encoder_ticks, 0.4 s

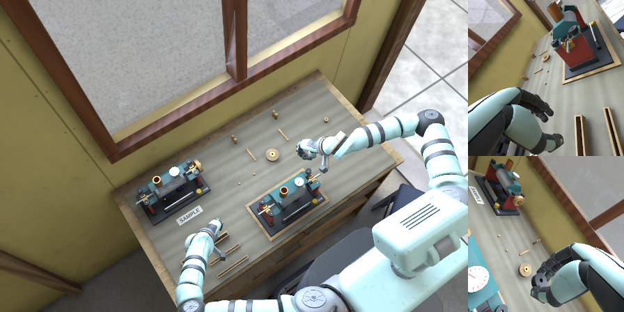R joints 64 54 -69 116 67 -81 88, 465 -114 258, 0 0 -100, 96 29 0, 15, tips 12 24 104, 19 52 105, 6 52 105. L joints 58 74 -91 97 113 -22 -30, 440 292 133, 0 0 -100, -62 79 0, 29, tips 13 -19 104, 20 -60 106, 6 -60 106. Torso joints 385. Base. Camera 50 435 1609, 37 -22 -90, -56 -83 -3
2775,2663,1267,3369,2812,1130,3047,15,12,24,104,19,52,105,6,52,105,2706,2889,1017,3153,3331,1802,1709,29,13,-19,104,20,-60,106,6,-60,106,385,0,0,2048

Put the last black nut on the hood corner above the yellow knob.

2726,2719,1263,3474,2772,1161,3018,0,14,34,102,19,45,104,6,50,104,2707,2889,1016,3154,3330,1802,1711,29,13,-19,104,20,-60,106,6,-60,106,385,0,0,2048
